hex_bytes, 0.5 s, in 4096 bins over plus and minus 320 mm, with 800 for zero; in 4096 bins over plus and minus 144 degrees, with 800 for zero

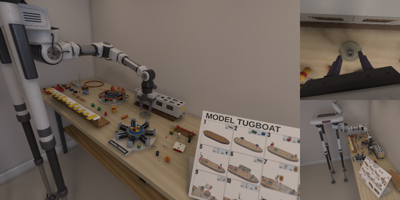R 8 444 829, 0 100 0, 93 0 -37, 50. Base. Camera 501, 3 41 91, 100 -8 0

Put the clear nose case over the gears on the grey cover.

7FD8028827FE7FD8008C3800800800
